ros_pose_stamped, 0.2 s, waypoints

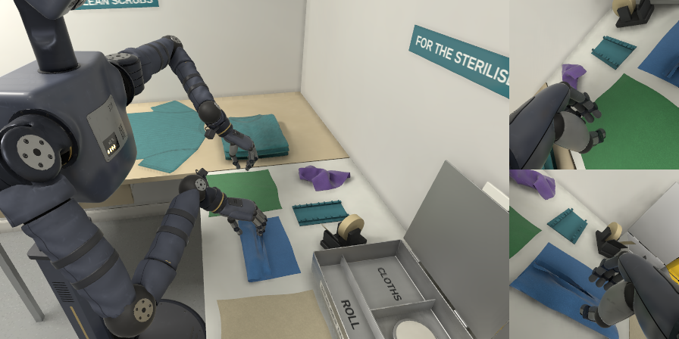R 425 46 927, 18 4 -98, 96 22 18, 38, tips 15 20 125, 21 74 126, 4 73 126, -12 73 122, -28 75 109. L 384 317 963, 0 0 -100, -100 2 0, 17, tips 15 -31 124, 21 -62 125, 4 -63 125, -13 -63 121, -27 -65 109. Base. Camera 496 -663 1611, -6 83 -56, 100 6 -1
right_pose: {position: {x: 0.4245, y: 0.0464, z: 0.9271}, orientation: {x: 0.619, y: 0.780, z: 0.072, w: 0.058}}
right_gripper: {position: 0.0381}
right_thumb: {thumb_x: 0.0147, thumb_y: 0.0205, thumb_z: 0.1249}
right_index: {index_x: 0.0212, index_y: 0.0738, index_z: 0.1260}
right_middle: {middle_x: 0.0039, middle_y: 0.0733, middle_z: 0.1256}
right_ring: {ring_x: -0.0121, ring_y: 0.0734, ring_z: 0.1216}
right_little: {little_x: -0.0278, little_y: 0.0755, little_z: 0.1093}
left_pose: {position: {x: 0.3845, y: 0.3169, z: 0.9633}, orientation: {x: -0.699, y: 0.715, z: 0.001, w: 0.002}}
left_gripper: {position: 0.0167}
left_thumb: {thumb_x: 0.0149, thumb_y: -0.0307, thumb_z: 0.1243}
left_index: {index_x: 0.0211, index_y: -0.0624, index_z: 0.1251}
left_middle: {middle_x: 0.0039, middle_y: -0.0625, middle_z: 0.1251}
left_ring: {ring_x: -0.0128, ring_y: -0.0628, ring_z: 0.1213}
left_little: {little_x: -0.0273, little_y: -0.0652, little_z: 0.1093}
base: {forward: 0.0000, left: 0.0000, turn_left: 0.000}

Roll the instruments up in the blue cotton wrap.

right_pose: {position: {x: 0.4231, y: 0.0474, z: 0.9198}, orientation: {x: 0.620, y: 0.781, z: 0.058, w: 0.046}}
right_gripper: {position: 0.0519}
right_thumb: {thumb_x: 0.0148, thumb_y: 0.0134, thumb_z: 0.1241}
right_index: {index_x: 0.0212, index_y: 0.0803, index_z: 0.1252}
right_middle: {middle_x: 0.0039, middle_y: 0.0804, middle_z: 0.1255}
right_ring: {ring_x: -0.0121, ring_y: 0.0799, ring_z: 0.1216}
right_little: {little_x: -0.0277, little_y: 0.0828, little_z: 0.1092}
left_pose: {position: {x: 0.3847, y: 0.3168, z: 0.9632}, orientation: {x: -0.699, y: 0.715, z: 0.001, w: 0.002}}
left_gripper: {position: 0.0166}
left_thumb: {thumb_x: 0.0153, thumb_y: -0.0315, thumb_z: 0.1240}
left_index: {index_x: 0.0210, index_y: -0.0626, index_z: 0.1248}
left_middle: {middle_x: 0.0040, middle_y: -0.0619, middle_z: 0.1253}
left_ring: {ring_x: -0.0128, ring_y: -0.0629, ring_z: 0.1213}
left_little: {little_x: -0.0276, little_y: -0.0647, little_z: 0.1094}
base: {forward: 0.0001, left: 0.0000, turn_left: 0.000}
